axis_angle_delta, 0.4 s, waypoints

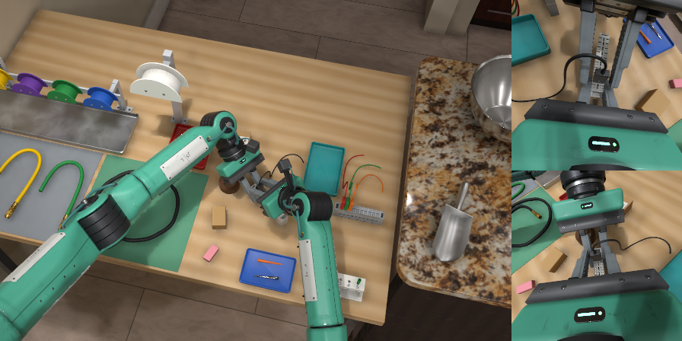R 746 -3 63, 32 73 -61, 92 -40 0, 30. L 747 1 22, -28 -65 -71, -91 40 0, 20. Camera 115 -254 1269, 48 20 -86, 41 -91 1

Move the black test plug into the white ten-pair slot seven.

right position: -0.1 0.1 -0.2; gripper: 2.4
left position: -0.1 0.0 -0.4; rotation: -0.99 0.15 -0.02 0.1; gripper: 0.0
